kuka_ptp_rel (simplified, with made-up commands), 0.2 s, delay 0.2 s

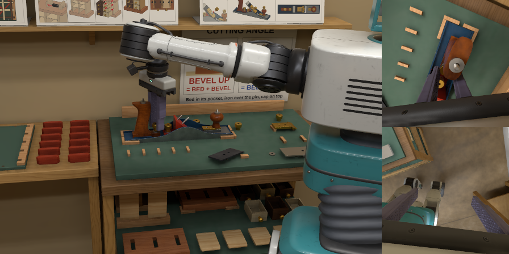R joints 122 55 -80 130 -51 104 -98, 269 -200 302, 0 0 -100, 0 -100 0, 128. L joints 54 104 -71 96 97 -74 139, 291 602 63, -1 0 -100, 55 83 -1, 27. Torso joints 362. Base. Camera -977 162 682, 88 23 -42, 27 -96 4

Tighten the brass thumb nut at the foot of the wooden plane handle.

L: PTP_REL {A1 -0.33, A2 0.75, A3 -0.18, A4 0.66, A5 0.45, A6 0.88, A7 -24.32}
L: GRIP(17.3)
